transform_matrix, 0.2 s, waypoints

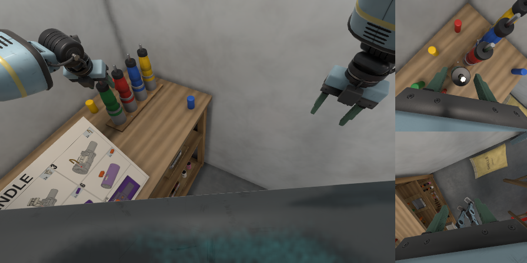R 416 -382 272, 0 0 -100, -62 -78 0, 62. L 661 295 209, 42 0 -91, -1 -100 0, 62. Base. Head -4 54. Camera 108 -5 657, 59 -4 -81, -7 -100 0
right matrix: 0.784 -0.621 -0.001 0.416 -0.621 -0.784 -0.002 -0.382 0.000 0.002 -1.000 0.272; gripper: 0.062
left matrix: 0.906 -0.006 0.423 0.661 -0.006 -1.000 0.000 0.295 0.423 -0.003 -0.906 0.209; gripper: 0.062
base: 0.000 0.000 0.000
head: -0.074 0.943

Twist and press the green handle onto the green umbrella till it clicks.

left matrix: 0.907 0.003 0.420 0.658 0.002 -1.000 0.004 0.302 0.420 -0.003 -0.907 0.236
